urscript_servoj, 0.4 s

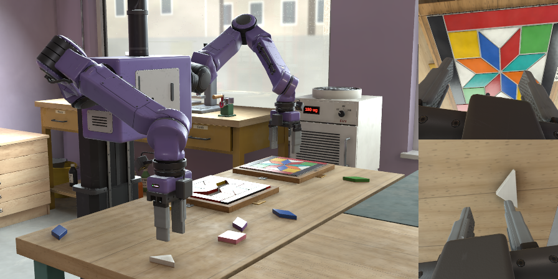R joints 122 49 28 76 -37 -74 22, 555 -444 57, -1 1 -100, 9 -100 -1, 44. L joints 169 53 -6 129 -51 -64 -55, 377 345 92, 0 0 -100, -96 27 0, 94. Torso joints 766. Base. Camera 1298 -1292 445, -59 79 -17, 80 60 -1
servoj([2.1354, 0.8636, 0.4827, 1.3275, -0.6390, -1.2966, 0.3917]) # right
rq_move(135) # right
servoj([2.9549, 0.9202, -0.1018, 2.2554, -0.8957, -1.1158, -0.9525]) # left
rq_move(0) # left
set_torso([0.766])
set_base([0.000, 0.000, 0.0000])

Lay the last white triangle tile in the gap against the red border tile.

servoj([2.0420, 0.8464, 0.5062, 1.1902, -0.6065, -1.2925, 0.2868]) # right
set_base([0.000, 0.000, -0.0001])
